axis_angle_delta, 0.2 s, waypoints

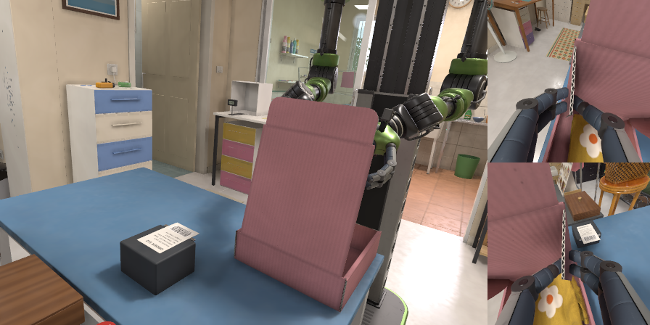R 605 -111 1005, 81 -11 -58, -17 -98 -6, 0, tips 0 -9 145, 12 7 146, -12 6 146. L 606 112 1005, 81 11 -57, 17 -98 5, 0, tips 0 8 145, 12 -7 147, -12 -7 146. Base. Camera 1237 244 1188, -79 -54 -28, -58 81 8

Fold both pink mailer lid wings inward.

right position: 0.1 -0.1 -0.3; rotation: -0.64 0.26 0.72 1.3; thumb: 0.0 0.7 -0.3; index: 0.0 -0.9 -0.4; middle: 0.0 -0.8 -0.3
left position: 0.1 0.1 -0.3; rotation: 0.66 0.24 -0.71 1.3; thumb: 0.0 -0.8 -0.3; index: 0.0 1.0 -0.5; middle: 0.0 0.8 -0.4
base: 0.0 0.0 0.0
